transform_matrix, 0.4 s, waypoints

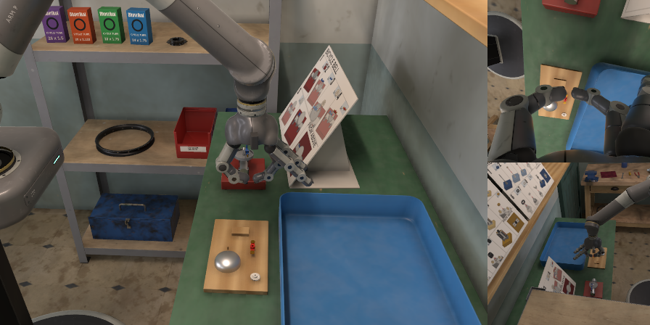R 599 93 948, 0 0 -100, 100 10 0, 7, tips 0 -16 158, 30 125 156, 0 14 160, -30 125 157. Camera 590 -734 1517, -1 85 -53, 100 1 0
matrix: -0.099 0.995 0.000 0.599 0.995 0.099 0.002 0.093 0.002 0.000 -1.000 0.948; gripper: 0.007; thumb: 0.000 -0.016 0.158; index: 0.030 0.125 0.156; middle: 0.000 0.014 0.160; ring: -0.030 0.125 0.157

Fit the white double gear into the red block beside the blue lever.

matrix: 0.681 0.732 0.003 0.602 0.732 -0.681 0.002 0.019 0.004 0.001 -1.000 0.942; thumb: 0.000 -0.017 0.158; middle: 0.000 0.015 0.159
